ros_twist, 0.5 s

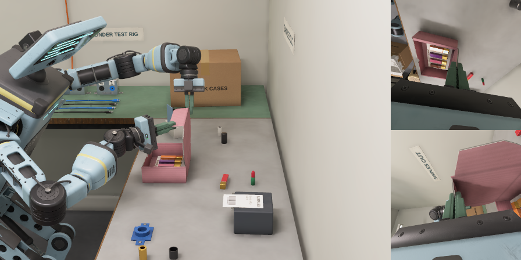R 613 -76 201, 82 57 8, 9 1 -100, 2. L 658 136 177, 1 -32 -95, 100 0 1, 2. Base. Camera 794 -1712 818, -6 93 -36, 100 5 -2

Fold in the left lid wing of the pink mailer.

right_twist: {linear: {x: 0.007, y: 0.001, z: 0.035}, angular: {x: 0.01, y: 0.90, z: 0.01}}
right_gripper: {position: 0.000}
left_twist: {linear: {x: 0.000, y: 0.000, z: 0.000}, angular: {x: 0.00, y: 0.00, z: 0.00}}
left_gripper: {position: 0.000}
cmd_vel: {linear: {x: 0.000, y: 0.000}, angular: {z: 0.000}}
